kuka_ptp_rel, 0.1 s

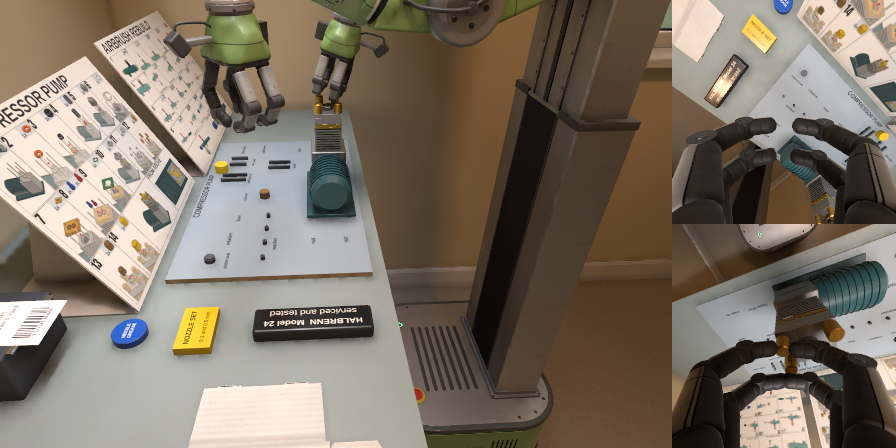R joints -35 -45 62 94 123 126 94, 363 -62 997, 26 -7 -96, 28 96 0, 10, tips 20 -13 130, 18 13 130, -18 5 129, -18 -5 129. L joints 6 -14 69 60 114 155 -121, 490 239 1049, 0 0 -100, 65 -76 0, 15, tips 19 15 131, 18 -16 131, -18 -15 130, -18 15 130. Torso joints 845. Base. Camera 390 846 1278, -4 -83 -55, -100 5 0

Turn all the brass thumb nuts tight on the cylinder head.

R: PTP_REL {A1 -0.39, A2 0.87, A3 0.07, A4 -0.86, A5 -2.44, A6 2.57, A7 4.07}
R: GRIP(0.0)
